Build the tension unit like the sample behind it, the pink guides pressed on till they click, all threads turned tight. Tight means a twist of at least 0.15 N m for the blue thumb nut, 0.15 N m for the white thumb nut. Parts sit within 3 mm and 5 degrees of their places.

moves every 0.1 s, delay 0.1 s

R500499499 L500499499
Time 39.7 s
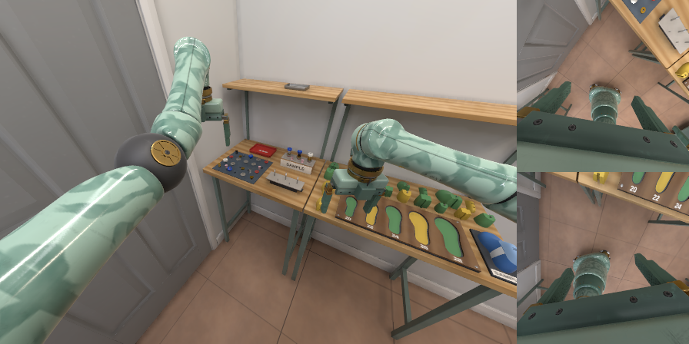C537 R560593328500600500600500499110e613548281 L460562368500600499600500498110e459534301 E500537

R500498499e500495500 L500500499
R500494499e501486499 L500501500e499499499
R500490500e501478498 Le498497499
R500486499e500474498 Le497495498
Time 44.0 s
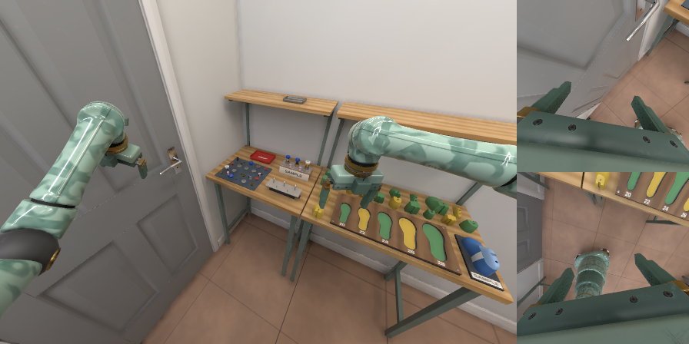C537 R560593332500600500600500499110e613538283 L389583362463588530592539497110e395571285 E500537

R501499474
R501499469
R500499472
R499500479
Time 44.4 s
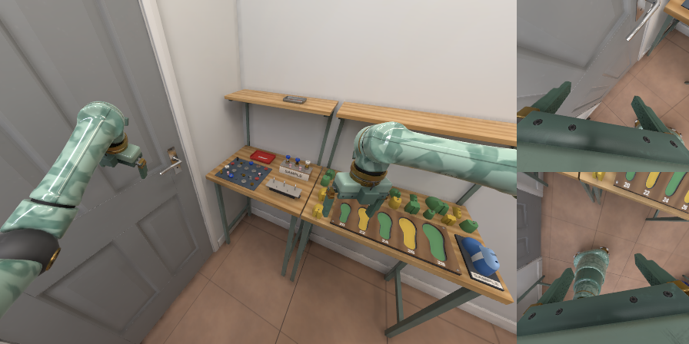C537 R560593323500600500600500499110e617537279 L389583362464588530592539497110e395571285 E500537

R499500488
hold
hold
hold
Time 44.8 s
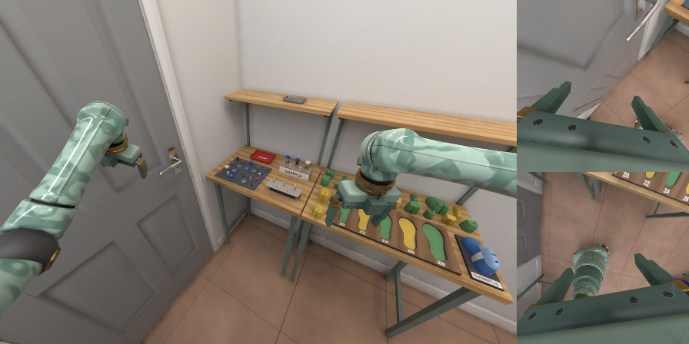C537 R560593317500600500600500499110e619537276 L389583362463588530592539497110e395571285 E500537

L500499499
L498498498501501500500
L497497496502502500500e487495493
L495496493502503500500e478490487
L494497489502504500500e472487482
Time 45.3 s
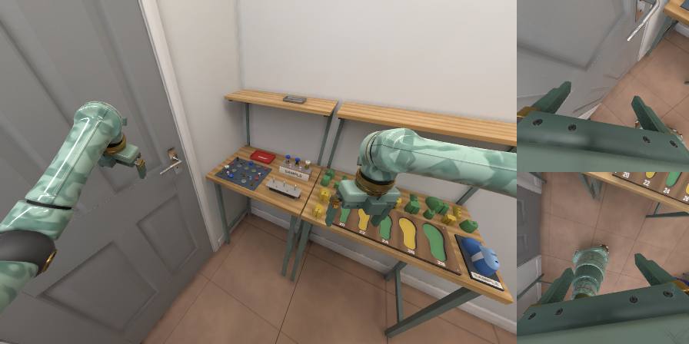C537 R560593317500600500600500499110e619537276 L388582361464588532592539496110e390569282 E500537

L494501483501505499500e468485476
L495507476499506498500e464481469
L495513467497506496500e463477464
L495521456494504494500e463474457
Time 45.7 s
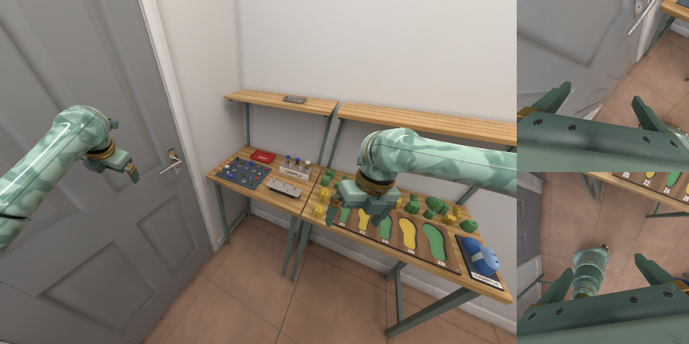C537 R560593317500600500600500499110e619537276 L386583353467588535592538490110e376562270 E500537

L496527446490502491500e467471455
L498531438487500489500e471471451
L499532433486498488500e477472451
L501530430486495487500e482474451
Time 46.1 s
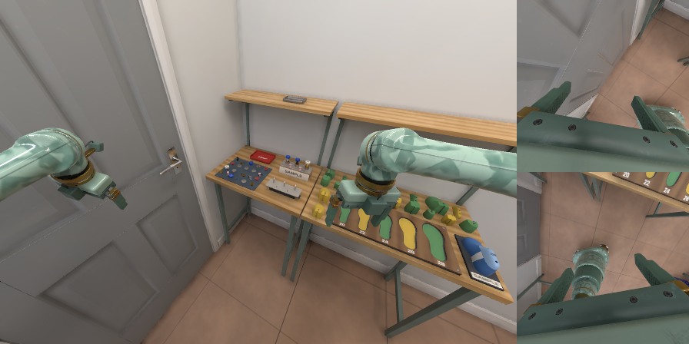C537 R560593317500600500600500499110e619537276 L384595331479595523595525483110e364550250 E500537

L503525433487493487500e487475456
L506519440488492488500
L506513452490493490500
L505509465493494492500
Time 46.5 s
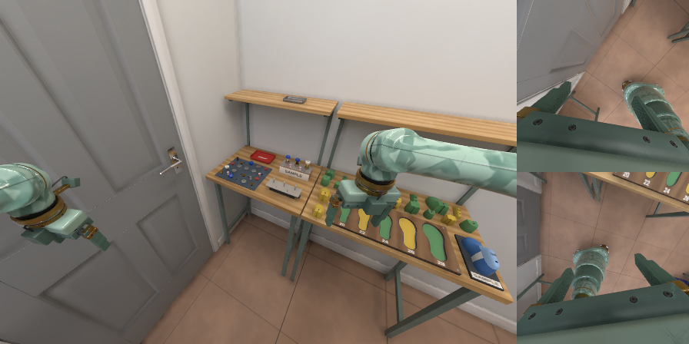C537 R560593317500600500600500499110e619537277 L386604305494600505599506490110e360541234 E500537

L504505480496496495500
L502501492
hold
hold
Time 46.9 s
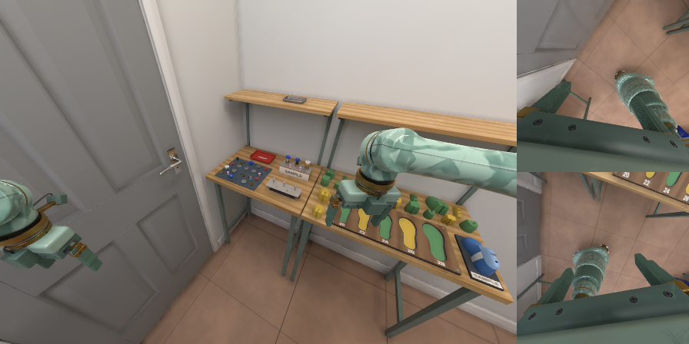C537 R560593317500600500600500499110e619537277 L387606297500600500600500495110e360538231 E500537

L500500500
hold
hold
hold
L500500500
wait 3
B501500499
B503500497
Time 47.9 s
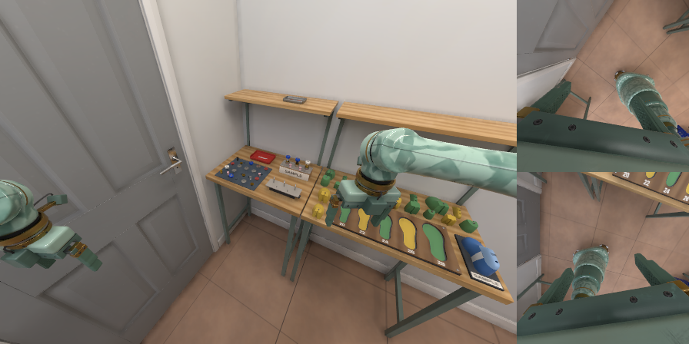C537 R560593317500600500600500499110e619537277 L387606297500600500600500494110e360539231 E500537

B506501496
B508501494
B510501492
B512501490
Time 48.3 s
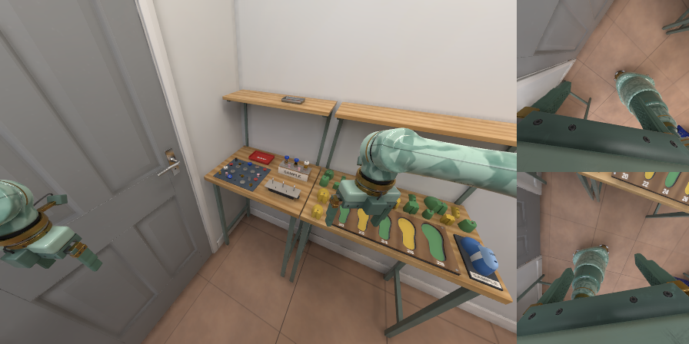C537 R560593317500600500600500499110e619537277 L387606297500600500600500494110e360539232 E500537

B514502489
B516502487
B518502485
B520502484
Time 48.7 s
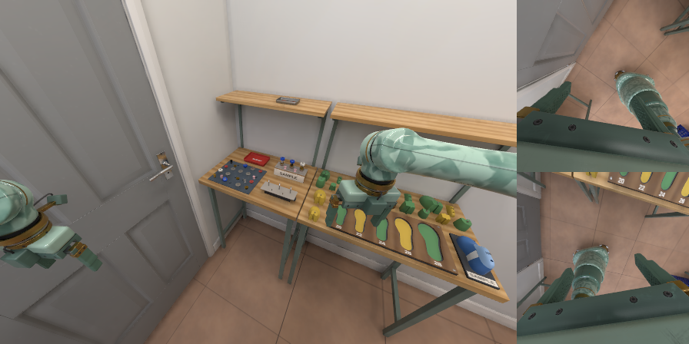C537 R560593318500600500600500499110e619537277 L387606297500600500600500494110e360539233 E500537

B521502483
B523502481
B525503480
B527503478
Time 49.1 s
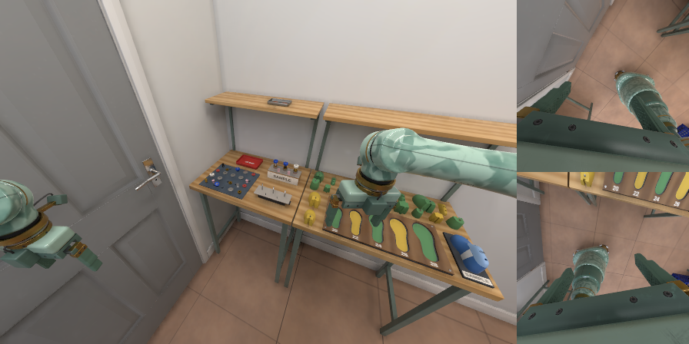C537 R560593318500600500600500499110e619537277 L387606297500600500600500494110e360539234 E500537

B528503477
B529503476
B530503476
B531503475
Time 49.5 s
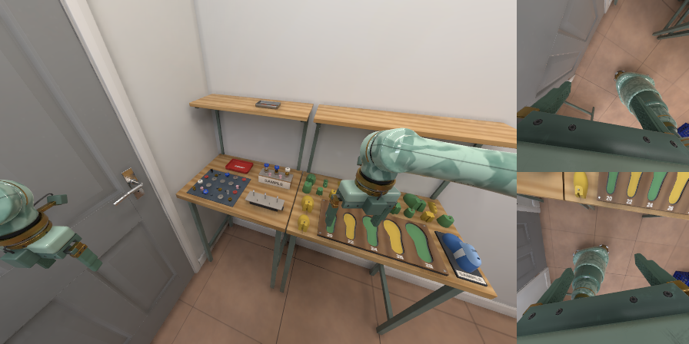C537 R560593317500600500600500499110e619537276 L387606297500600500600500494110e360539231 E500537

B532503474
B532503474
B533503473
B534504473
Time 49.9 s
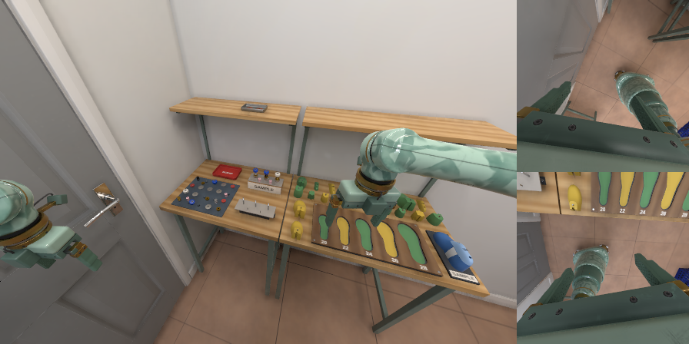C537 R560593317500600500600500499110e619537276 L387606297500600500600500494110e360539231 E500537

B534504472
B534503472
B534503472
B534503473
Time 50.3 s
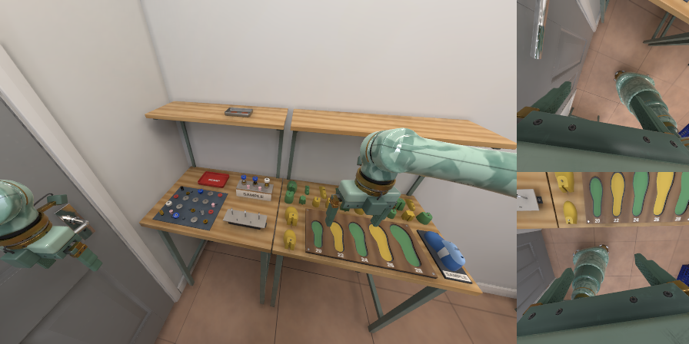C537 R560593317500600500600500499110e620537277 L387606297500600500600500494110e360539234 E500537

B534503473
B533503473
B533504473
B532504474
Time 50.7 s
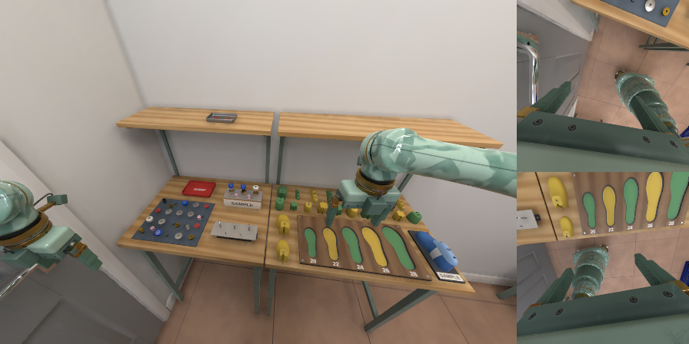C537 R560593317500600500600500499110e619537276 L387606297500600500600500494110e360539231 E500537

L500500499 B531503475
B530503476
B529503477
B528503477
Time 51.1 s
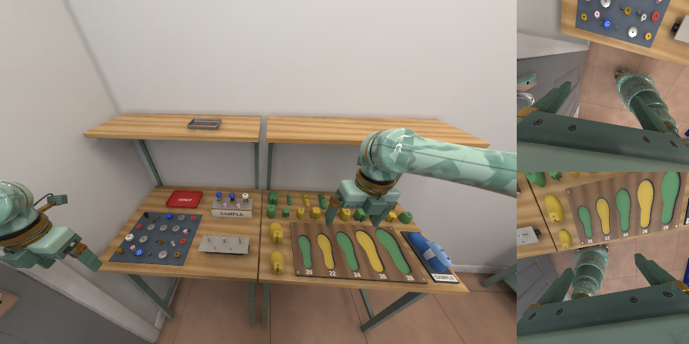C537 R560593317500600500600500499110e619537277 L387606297500600500600500494110e360539233 E500537

B527502478
B525502480
B523502481
B521503482
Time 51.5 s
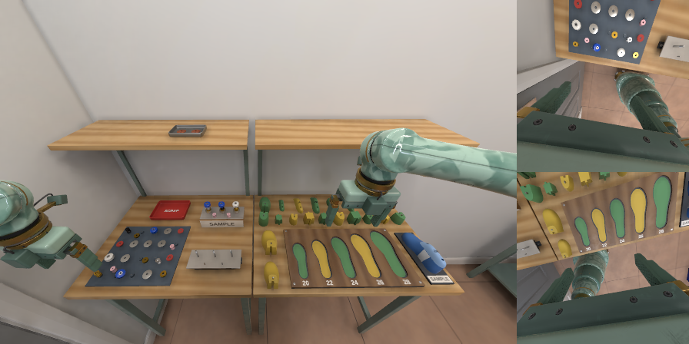C537 R560593317500600500600500499110e619537276 L387606297500600500600500494110e360539231 E500537

R500499499 B520503484
B518502486
B517501487
B514501488
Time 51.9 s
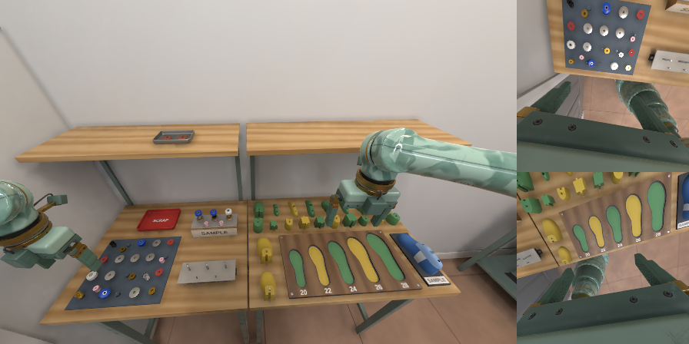C537 R560593317500600500600500499110e620537277 L387606297500600500600500494110e360539232 E500537

B512502490
B510502492
B508501494
B506500495
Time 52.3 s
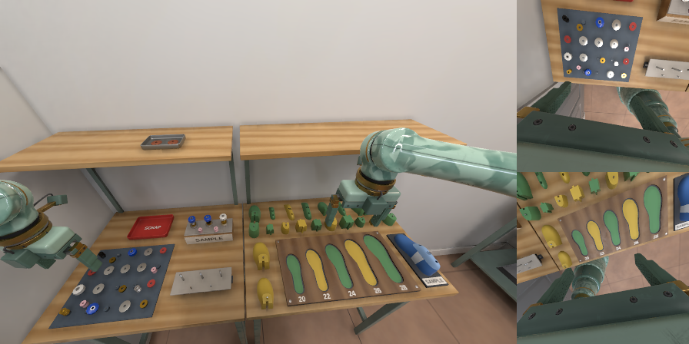C537 R560593318500600500600500499110e619537277 L387606297500600500600500494110e360539231 E500537

hold
hold
hold
hold
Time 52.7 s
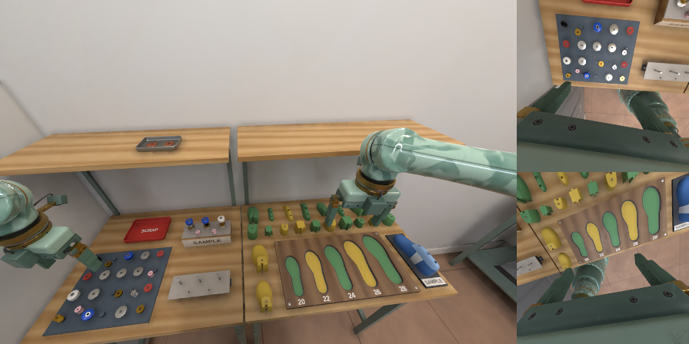C537 R560593318500600500600500499110e619537276 L387606297500600500600500494110e360539231 E500537

hold
hold
hold
hold
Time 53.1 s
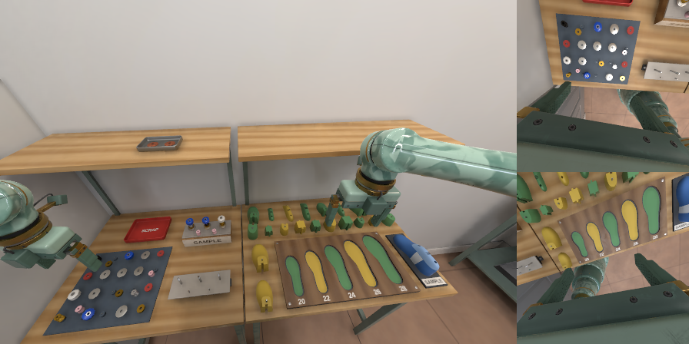C537 R560593318500600500600500499110e619537277 L387606297500600500600500494110e360539231 E500537

E503502
E521515
E551535
E583557
E603571
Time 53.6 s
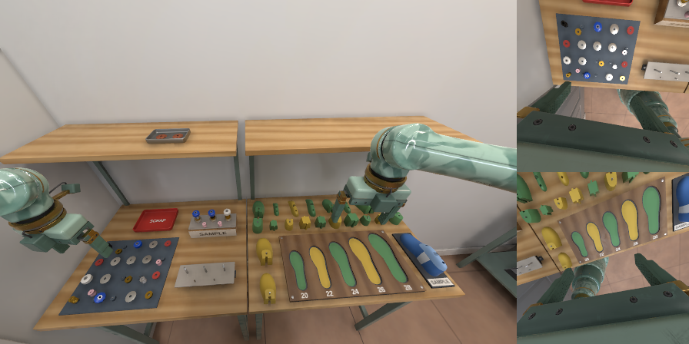C542 R570591311500600500599500487110e624535263 L395604310500600500599500483110e361537247 E507541

E603571
E582557
hold
hold
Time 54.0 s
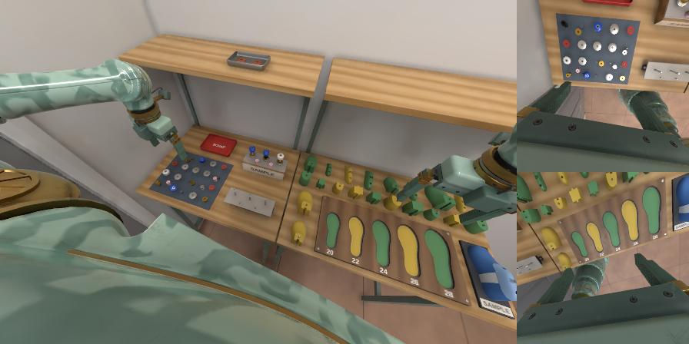C558 R597585281500600500586500450110e628529216 L436599348500600500584500446110e380531304 E530557

hold
hold
hold
hold
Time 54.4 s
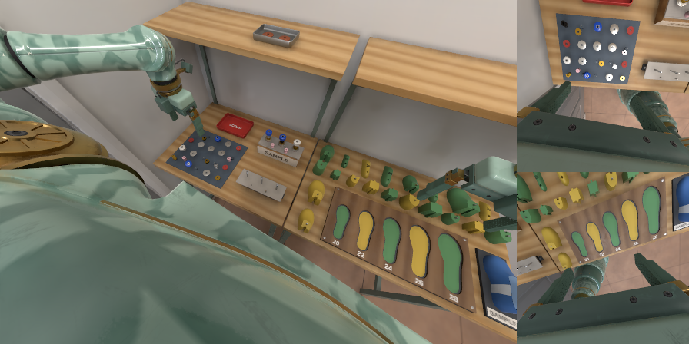C560 R600585277500600500584500446110e628528210 L442598352500600500581500442110e384530310 E532559

hold
B501501500
B506503500
B512506500
B516507500
B514506500
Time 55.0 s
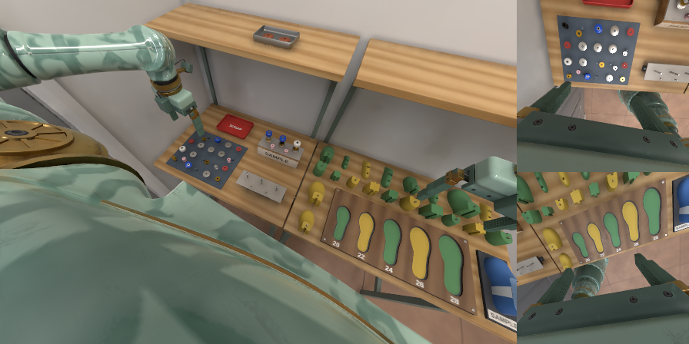C560 R600585277500600500584500446110e628529212 L442598352500600501581500442110e384530312 E532559

hold
hold
hold
L503502496500499500500 B500500500
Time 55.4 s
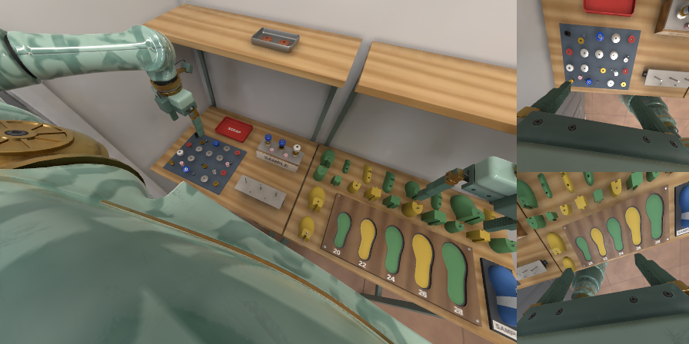C560 R600585277500600500584500446110e628528211 L442598352500600500581500442110e384530310 E532559

L508509497500498500460
L513522494500498500460
L515533490500497500460
L518540488500496500460
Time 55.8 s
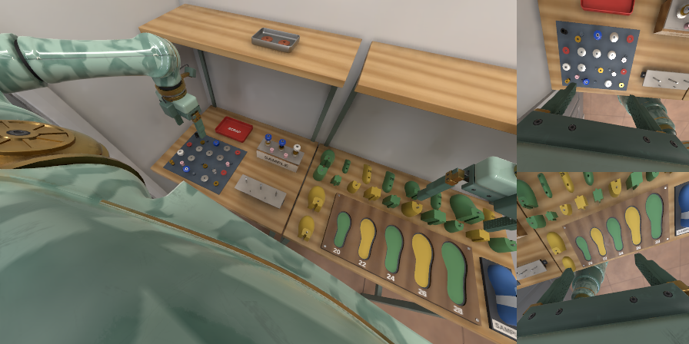C560 R599585276500600500584500446110e627528210 L445602350500600500583500444077e385532311 E532559

L519544489500496500466
L519545489501496500500
L519545489501496500500
L519544488500496500500
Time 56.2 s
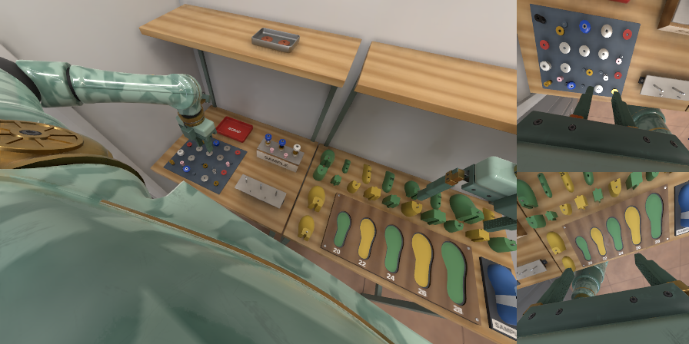C560 R600585276500600500584500446110e628528210 L453621346500600500586500449034e390541317 E532559

L518543488500496499500
L515539490501497499500
L512533492501497500500
L508523495
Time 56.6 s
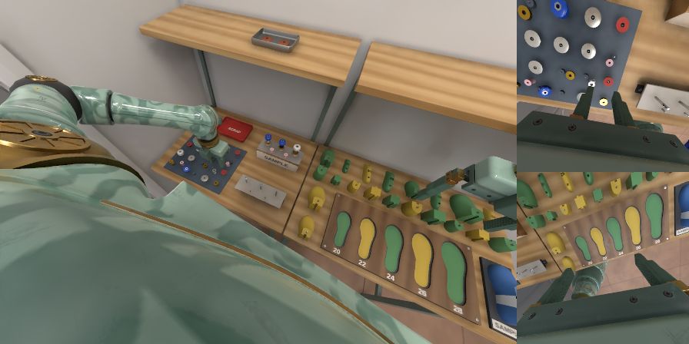C560 R600585277500600500584500446110e628528210 L461641341500600500589500454034e399555321 E532559

L505515497500499500500
L502507499
hold
hold
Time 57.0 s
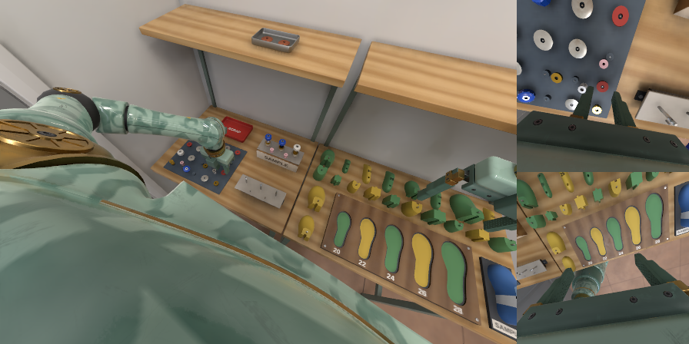C560 R600585277500600500584500446110e628528210 L463646340499600500589501455034e401558322 E532559

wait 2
L500505500
L500511501
L500513501
L500512501
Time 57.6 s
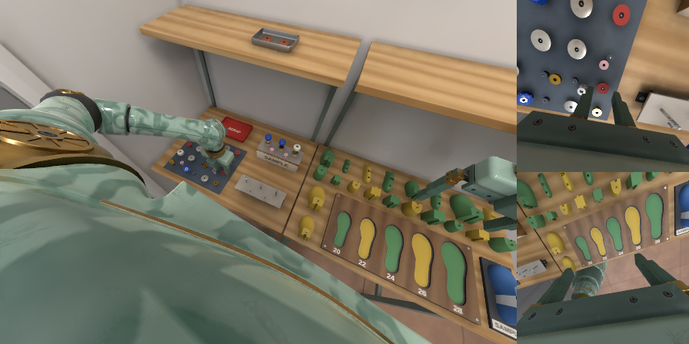C560 R600585277500600500584500446110e628528210 L463649340499600500589501455034e401559322 E532559

L499508500
L500504500
L500501500
hold
